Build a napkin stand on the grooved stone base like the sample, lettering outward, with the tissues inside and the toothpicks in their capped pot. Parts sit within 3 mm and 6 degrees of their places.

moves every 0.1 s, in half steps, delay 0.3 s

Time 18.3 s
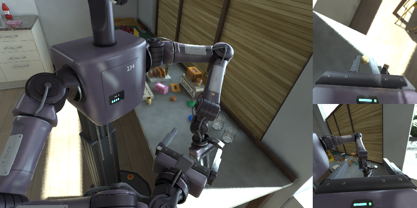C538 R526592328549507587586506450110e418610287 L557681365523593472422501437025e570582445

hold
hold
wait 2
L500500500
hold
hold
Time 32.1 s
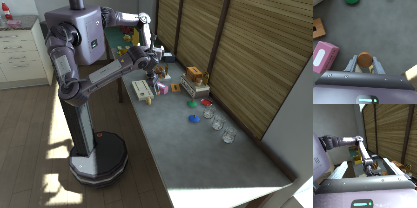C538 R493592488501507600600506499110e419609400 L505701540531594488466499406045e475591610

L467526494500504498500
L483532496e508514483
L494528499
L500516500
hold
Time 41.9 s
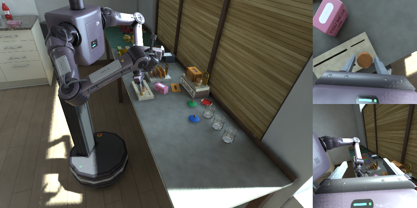C538 R493592488501507600600506499110e419609400 L479705556525597494477500403058e463595624

L498458500
L498472500
L498486500
hold
hold
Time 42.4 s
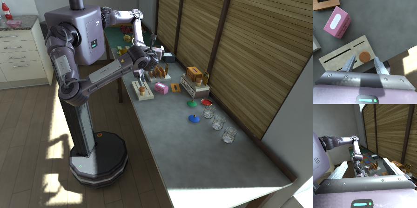C538 R493592488501507600600506499110e419609400 L479692556525597494477500403058e460590628

hold
B499505500
L498498500 B497514500
B495525500
B493534501
B492542502
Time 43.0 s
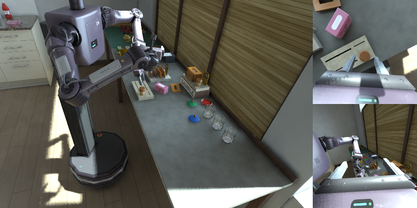C538 R493592488501507600600506499110e419609401 L479691556525597494477500403058e460589629

B490548501
B489554501
B488557501
B488560501
B488560501
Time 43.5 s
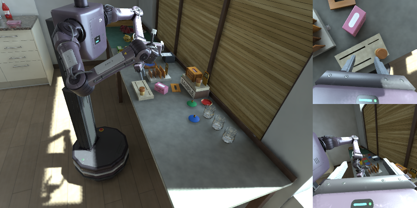C538 R493592510500507600600506499110e420610421 L479691577525597494477500403058e460589649

B488559501
B489556501
B490551501
B491545501
B492538501
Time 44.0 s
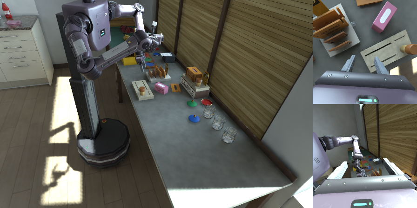C538 R493592543500507600600506500110e420609455 L480691611525597494478500403058e460589682

B494530501
B496520500
B498511500
hold
hold
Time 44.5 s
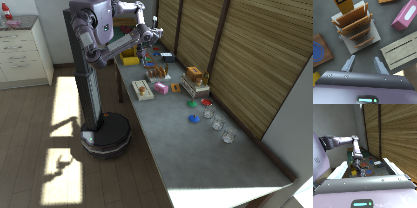C538 R494592567500507600600506500110e421609479 L480691634525597494478500402058e460589707

hold
hold
hold
L513500490500502500526
L529502472500506498500
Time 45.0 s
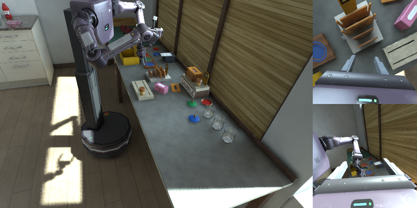C538 R494593570500507600600506500110e421609482 L480691637525597494478500402058e460589709

L546506450500510498500
L561508432498514498500
L567508422498516496500
L567508416498518496500
L562508410498522496500e548506416
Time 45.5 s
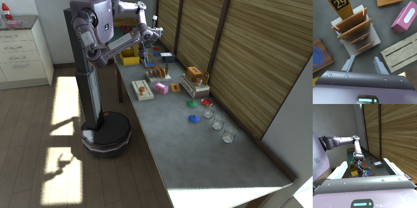C538 R494592571500507600600506500110e421609482 L486692632525597493474500404060e466590704

L557510407497524494500
L553512405497524494500
L549514404498526496500
L545512404497526494500
L542512410497524494500
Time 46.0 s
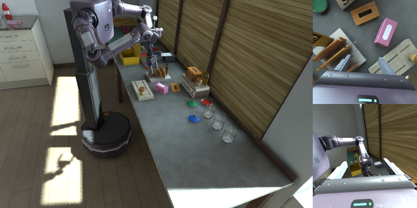C538 R494592570500507600600506500110e421610482 L503694611526596487458499409084e479593684

L532516428498520496500
L522520451498514496500
L513526474
L503528494
L498518502500502500500
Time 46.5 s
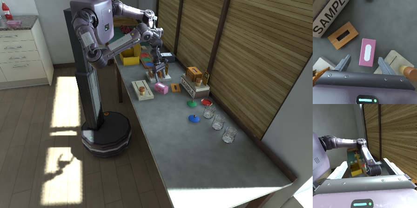C538 R494592570500507600600506500110e421610482 L517699583526594479437500423084e484597662

L498506502
hold
hold
hold
L498512502498498498500
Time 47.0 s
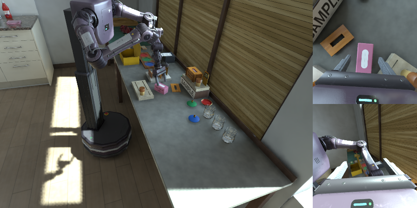C538 R494592570500507600600506500110e421610482 L519705579526594477434500425084e483600657

L498524502
L498532502
L500534502
L496532502
L498522502
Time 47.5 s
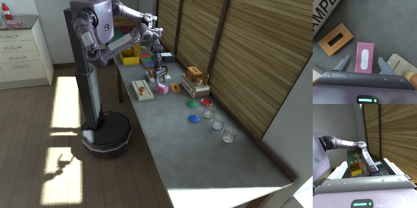C538 R494592570500507600600506500110e421610482 L519709579526594477434500425084e483602657

L498512502
hold
hold
L498498502500500500497
hold
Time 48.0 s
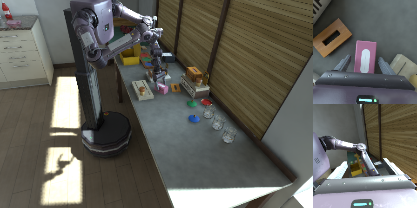C538 R494592570500507600600506500110e421610482 L519715579526594477434500425084e482606654

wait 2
L498498502500500500497
hold
L498498502500500500497
hold
L498498502500500500497
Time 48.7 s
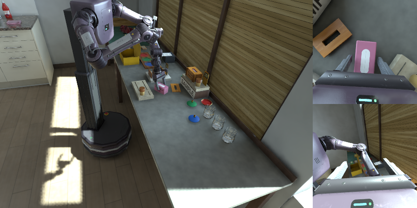C538 R494592570500507600600506500110e421610482 L519715579526594477434500425078e482606654

hold
L498498502500500500497
hold
L498498502498500500497
hold
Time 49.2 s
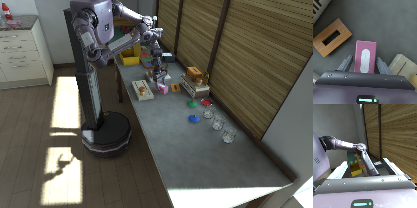C538 R494592570500507600600506500110e421610482 L519715579526594477434500425072e482606654

L498498502500500500497
hold
L498498502500500498497
hold
L498498502500500500497
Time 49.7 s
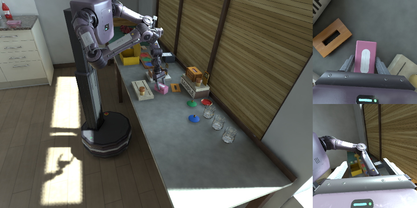C538 R494592570500507600600506500110e421610482 L519715579526594477434500425063e482606654

hold
L498498502500500500497
hold
L498498502500500500497
hold
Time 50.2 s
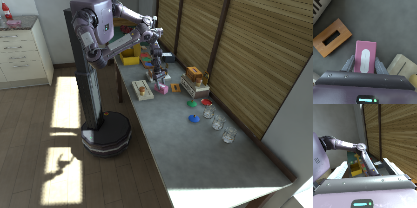C538 R494592570500507600600506500110e421610482 L519715579526594477434500425057e482606654

L498498502500500500497
L498498502500500500497
L498498502500500500497
L498496502500500500497
L498482502498500500497
L496464502
L493448505500502498497
L485442506500504498500e510464517
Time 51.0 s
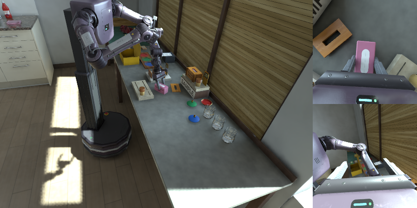C538 R494592570500507600600506500110e421610482 L519715579526594477434500425052e482606654

L467454508500510500497
L445474509500518502500
L421488513500526500500
L405494515500532500497
L399496516500534500500
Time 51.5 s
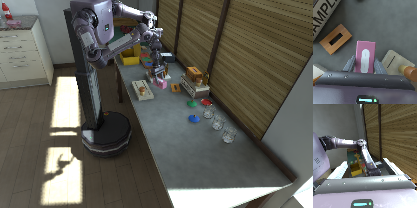C538 R494592570500507600600506500110e421610482 L514702580525593475430500429052e484598660

L399498518500536500500
L403498515500534500500
L413498514500528500500
L435506510500522500500e498502502
L455516507500516500500e500504496
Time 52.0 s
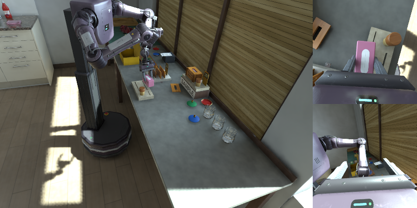C538 R494592570500507600600506500110e421610482 L490701583518593469413500451052e483596669

L476524505
L490526503
L498516502
hold
L498500500
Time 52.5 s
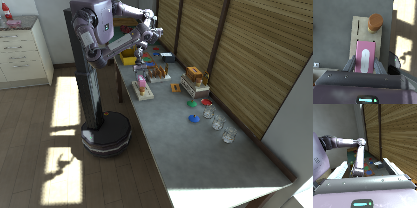C538 R494592570500507600600506500110e421609482 L475704586512594467405500467052e482597671

hold
hold
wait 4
L500500502500502502500
L500502502
L500504502
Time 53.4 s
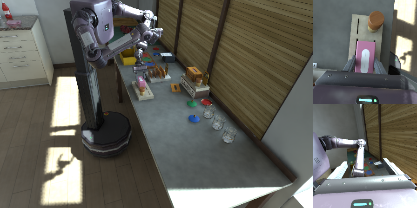C538 R494592570500507600600506500110e421609482 L475707586512594467406500467052e482599670

L498508502
hold
hold
hold
L498498502500500500520
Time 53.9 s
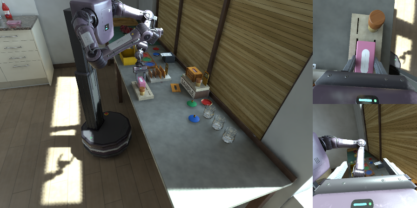C538 R494592570500507600600506500110e421609482 L475708586511594467405499468052e482599670

hold
hold
hold
hold
hold
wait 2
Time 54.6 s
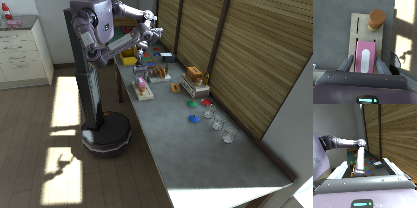C538 R494592570500507600600506500110e421609482 L475708586511594467405499468072e482599670

L498482502
L498464502
L498450502
L501446506500500500497
L512452517502500502500
L524462531506500501500
